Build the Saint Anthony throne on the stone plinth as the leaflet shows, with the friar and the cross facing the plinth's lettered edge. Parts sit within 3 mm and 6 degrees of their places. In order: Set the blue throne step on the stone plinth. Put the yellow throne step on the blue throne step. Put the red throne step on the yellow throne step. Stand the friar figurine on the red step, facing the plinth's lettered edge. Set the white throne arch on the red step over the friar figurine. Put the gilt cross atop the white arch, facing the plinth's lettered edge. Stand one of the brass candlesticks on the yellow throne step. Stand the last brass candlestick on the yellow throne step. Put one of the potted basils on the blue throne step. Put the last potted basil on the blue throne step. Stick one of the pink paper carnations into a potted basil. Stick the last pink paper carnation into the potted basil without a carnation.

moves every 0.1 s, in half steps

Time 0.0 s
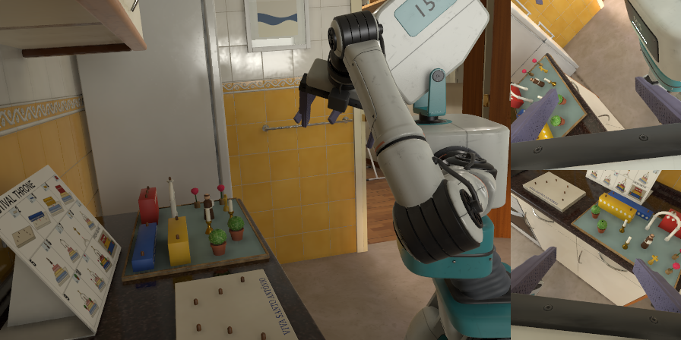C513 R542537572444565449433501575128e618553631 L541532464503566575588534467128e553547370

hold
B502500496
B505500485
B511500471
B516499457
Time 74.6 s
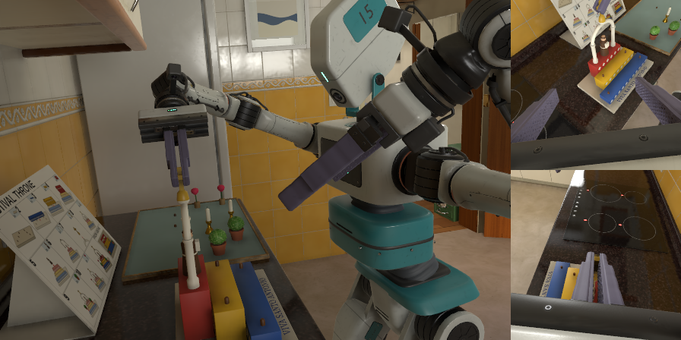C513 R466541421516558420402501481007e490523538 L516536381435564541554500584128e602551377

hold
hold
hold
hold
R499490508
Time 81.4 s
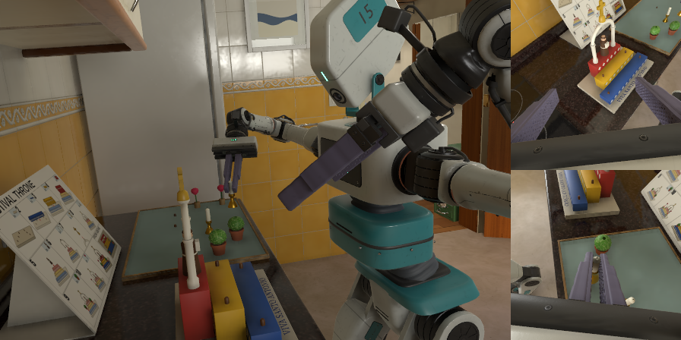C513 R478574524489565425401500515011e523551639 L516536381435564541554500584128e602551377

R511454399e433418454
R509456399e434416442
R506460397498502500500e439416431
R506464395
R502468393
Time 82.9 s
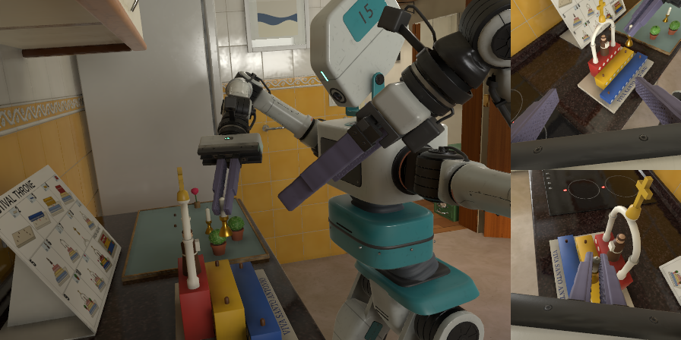C513 R480562435487566426402501519011e492508563 L516536381435564541554500584128e602551377

R498522392
R498528396
R501536401
R502542409
R500540436
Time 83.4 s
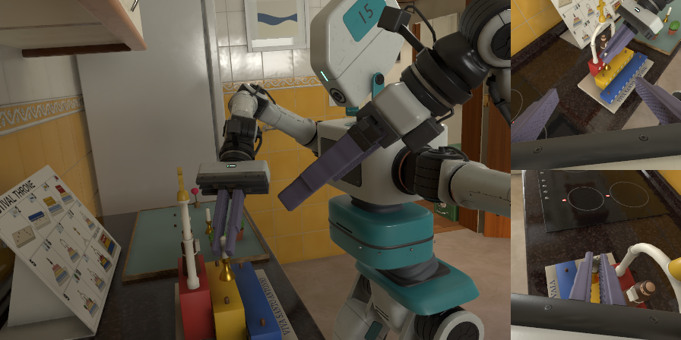C513 R482571408486565426402501519011e495516535 L516536381435564541554500584128e602551377

R495534466
R493520489
R496506498500502500500
hold
hold
hold
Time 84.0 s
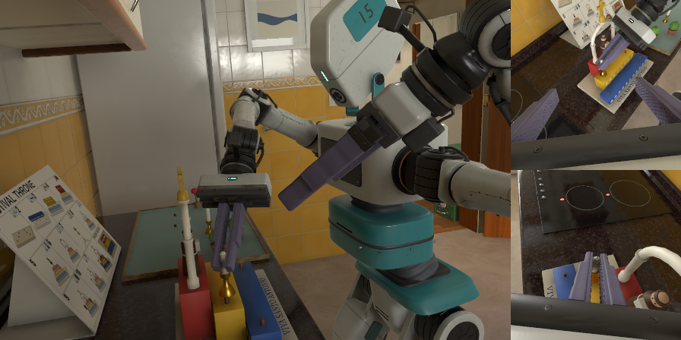C513 R482575406485565426402500520011e496519530 L516536381435564541554500584128e602551377

R498500500
R498502500
R498508500e504496498
R498512500
R500514500
R500516500
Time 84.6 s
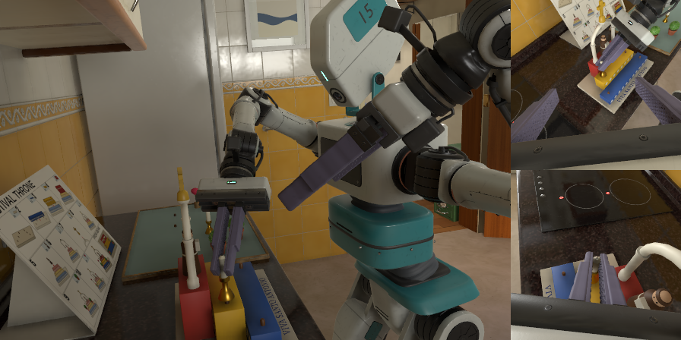C513 R481577406485565426402500520011e497519530 L516536381435564541554500584128e602551377

R500516500
R500510500
R500504500
hold
hold
R500502500500500500519
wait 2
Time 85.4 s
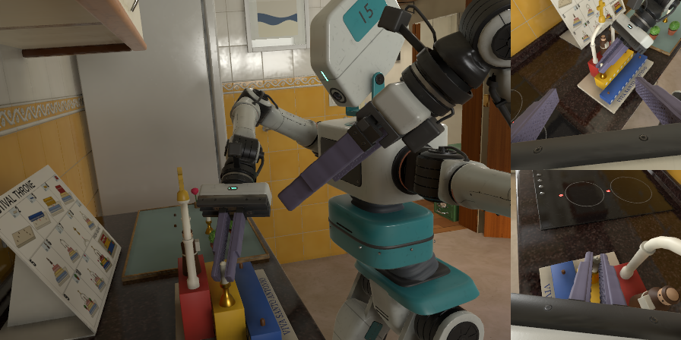C513 R481579406484565425402500520011e497520529 L516536381435564541554500584128e602551377

hold
hold
hold
R500488504
R501472512
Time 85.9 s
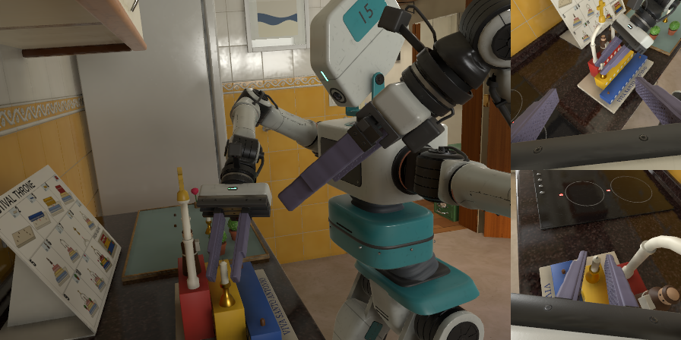C513 R481579406485565425402500520030e497519530 L516536381435564541554500584128e602551377

R502452526
R504434544500496500500
R500428560500492500497
R495436577500488500500
R492454589500486500500
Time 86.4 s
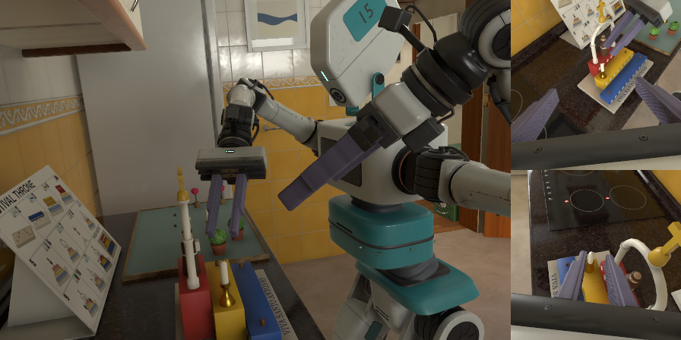C513 R481563419488564424401500516029e493513545 L516536381435564541554500584128e602551377

R489474597502484500500
R485492602502482500500
R483508602502482498500
R481520602500482498500
R481526602500482498500
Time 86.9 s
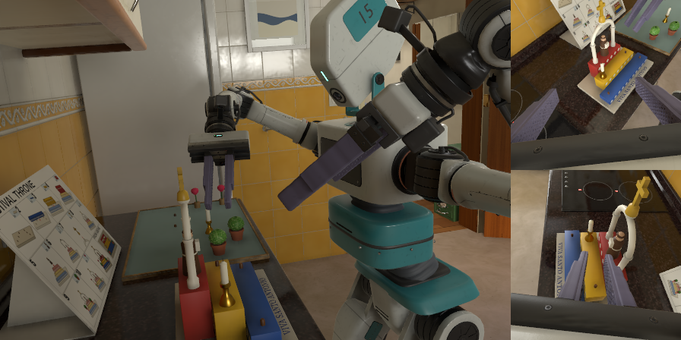C513 R478561446499564423400500500027e485520573 L516536381435564541554500584128e602551377

R479530600502482500500
R479532598502482500500e496554583
R479532598502482498500e503552580
R479530600502482498500e509552575
R479524600500482500500e515548571
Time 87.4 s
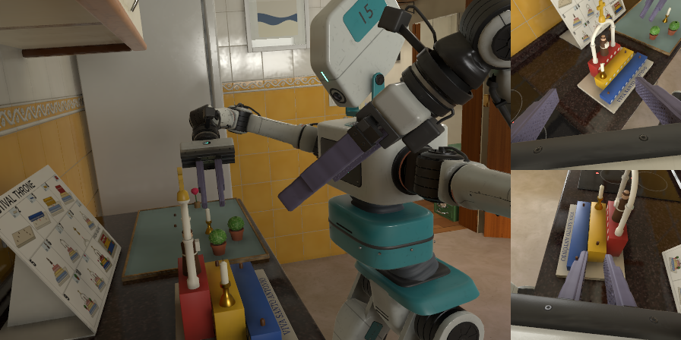C513 R472568473512564424401500484027e484535596 L516536381435564541554500584128e602551377

R479520602500482500500e520542568
R481512602502482500500
R482506604502482500500
R480500604502484500500
R480496604500486498500
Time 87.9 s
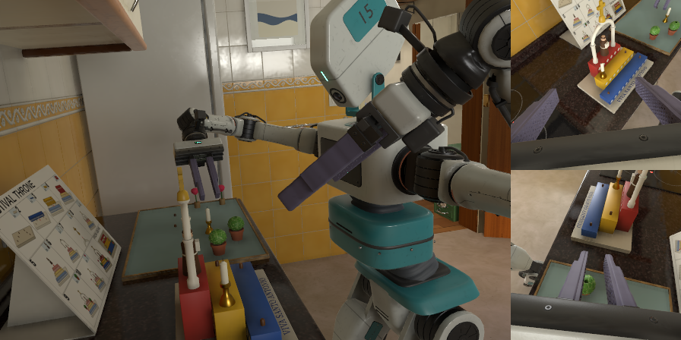C513 R467571502523564427405499469027e491544612 L516536381435564541554500584128e602551377

R479498602500490498500
R477502603502494500500e530506537
R475510601e532506537
R477522599e529510533
R478540590
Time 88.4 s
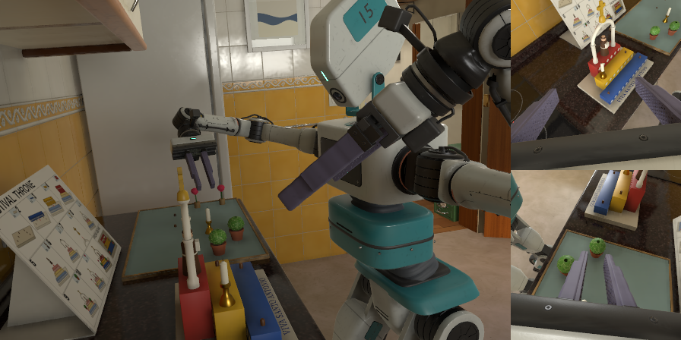C513 R461572529527564428407499464027e499547623 L516536381435564541554500584128e602551377

R479554578
R485558556
R493550529
R499532508
R500514500
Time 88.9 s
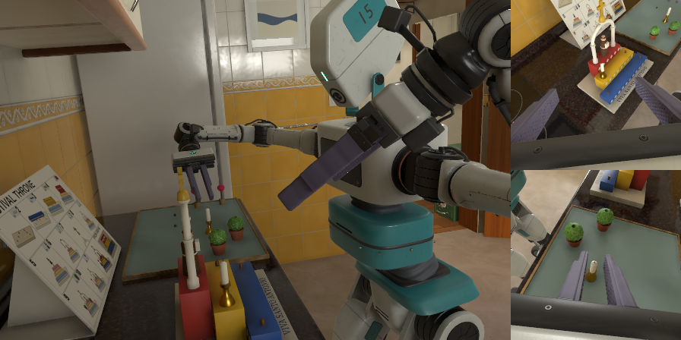C513 R458585542527564428407500464027e504552628 L516536381435564541554500584128e602551377

hold
hold
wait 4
R498500498
hold
hold
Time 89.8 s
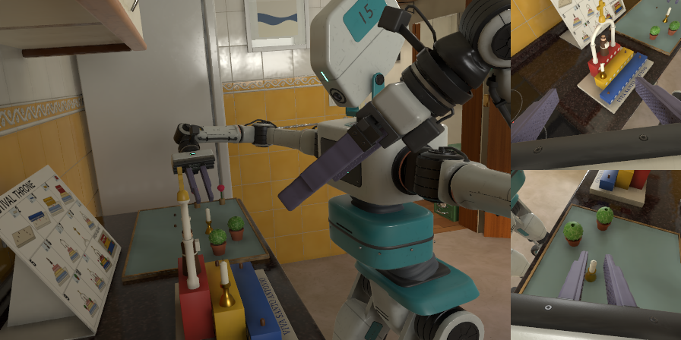C513 R458585542527564429407500464027e503552627 L516536381435564541554500584128e602551377

hold
R503516494
R507534487
R507542485
R507542487500498500500
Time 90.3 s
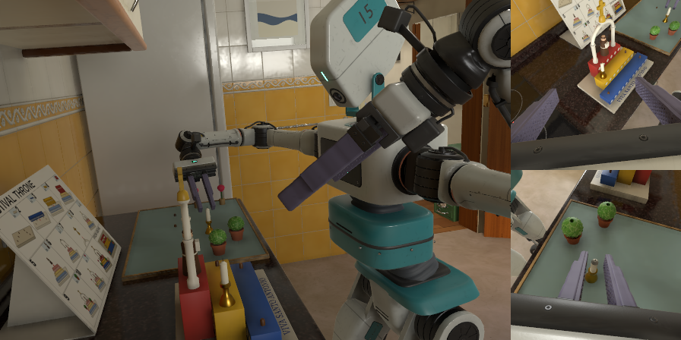C513 R459592539528564429407500464027e503553628 L516536381435564541554500584128e602551377

R505536487
R505528489
R503516494
hold
hold
R498500500500500500481
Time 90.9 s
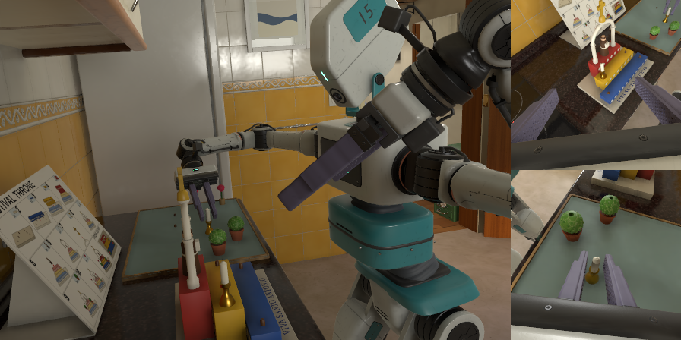C513 R460597537528564429407500463027e503555627 L516536381435564541554500584128e602551377

hold
R500500500
hold
hold
hold
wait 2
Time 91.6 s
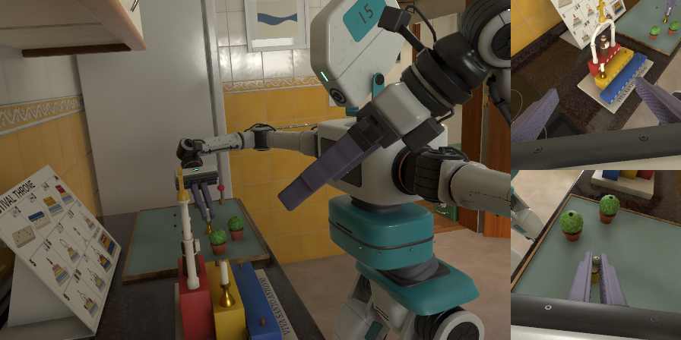C513 R460597537528564429407500463011e503555627 L516536381435564541554500584128e602551377

hold
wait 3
R501484494
R502468484500502500500
R506454455500508500500
R509448429500516500500e493480493
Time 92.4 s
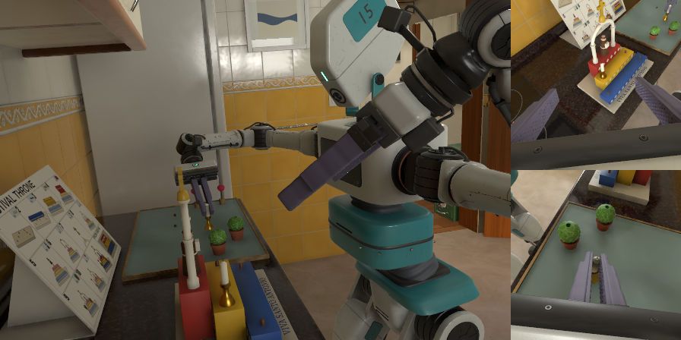C513 R460592533526564428406500466011e502554626 L516536381435564541554500584128e602551377

R510446413500526500500e493476493
R509448407498534500500e495478494
R509452405498538500500e491476489
R509454405498538500500e484468479
R509456403498538500500
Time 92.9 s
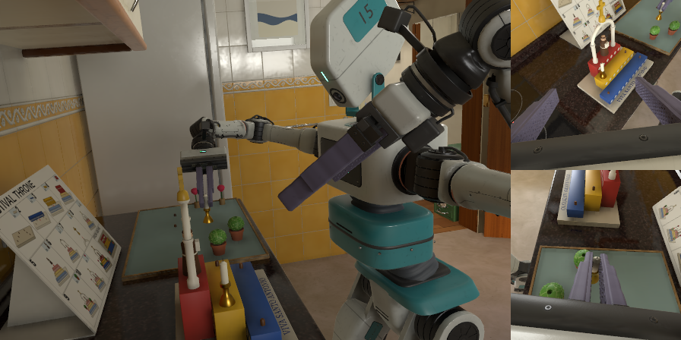C513 R463578508504565424400500495011e499546623 L516536381435564541554500584128e602551377

R509456403498538498500
R511458403498538498500
R511460403500540500500
R511462403500540500500
R511466403498538500500
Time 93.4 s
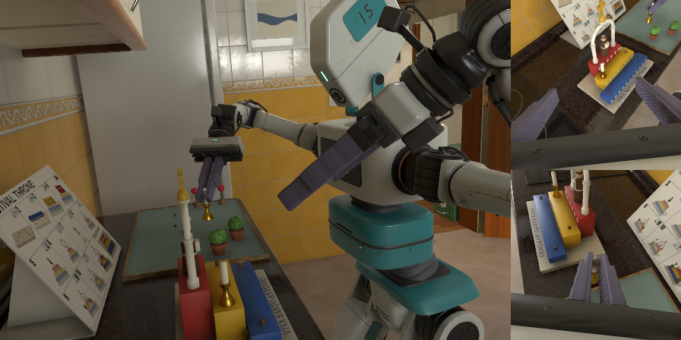C513 R466567481477565427405500530011e490529605 L516536381435564541554500584128e602551377

R511472403498538500500e491416384
R513478402498540500500
R515492402500540500500
R517512406500538498500
R518534414498532500500
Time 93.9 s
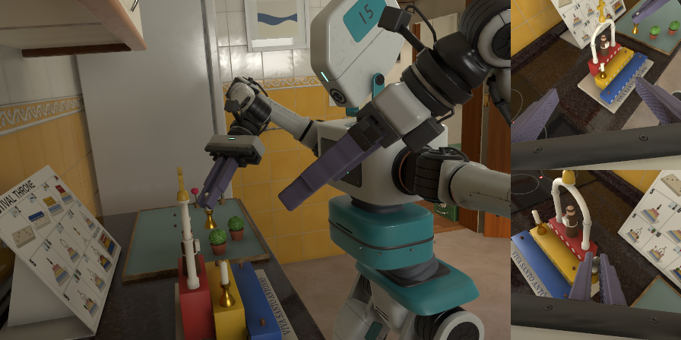C513 R470564455453565440421500561011e490511569 L516536381435564541554500584128e602551377

R517550426498526500500e515496382
R510552453498516500500e511506421
R504542478
R499524494
hold
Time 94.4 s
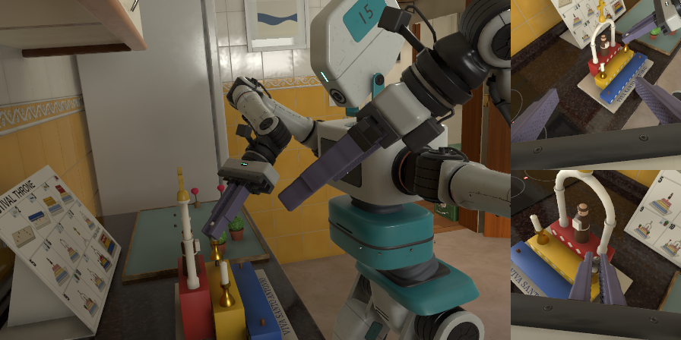C513 R472575443446564446429500571011e492512550 L516536381435564541554500584128e602551377

R500502502
hold
hold
R500504500
R500508500
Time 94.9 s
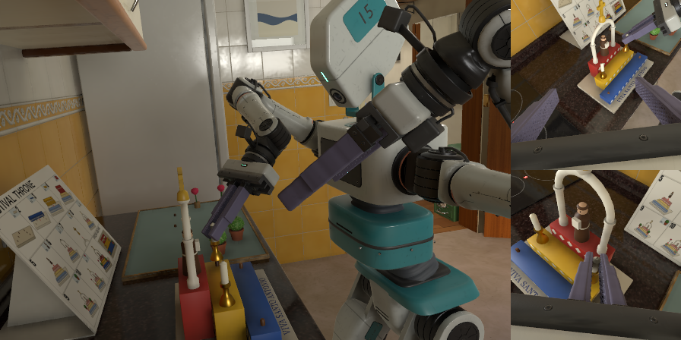C513 R472576443446564446429500571011e492512550 L516536381435564541554500584128e602551377

R500514502
R500516502
R500516500
R500514500
hold
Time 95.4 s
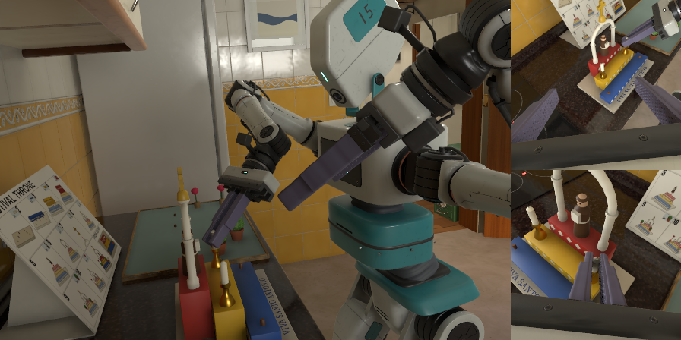C513 R472579443446564446429500571011e491514550 L516536381435564541554500584128e602551377

hold
R500502500502500498519
hold
hold
hold
